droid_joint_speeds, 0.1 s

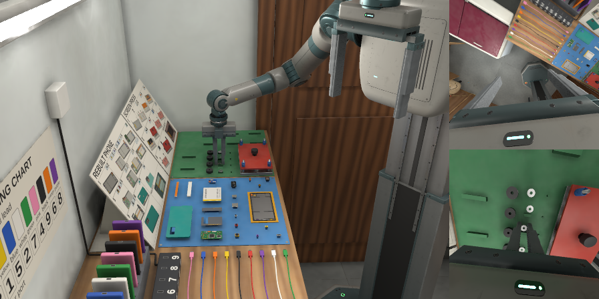R joints -34 44 26 101 -130 82 -63, 250 -632 12, 0 0 -100, -80 60 0, 16. L joints 116 37 -88 112 -64 98 -103, 500 152 562, 0 0 -100, 0 -100 0, 128. Torso joints 939. Base. Camera 1152 577 843, -54 -70 -46, -79 62 -2

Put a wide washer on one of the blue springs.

[-0.22, 0.10, 0.33, 0.40, 0.19, 0.29, 0.17, 1.00, 0.00, 0.00, 0.00, 0.00, 0.00, 0.00, 0.00, 0.00, -0.002, 0.000, 0.000, 0.00]
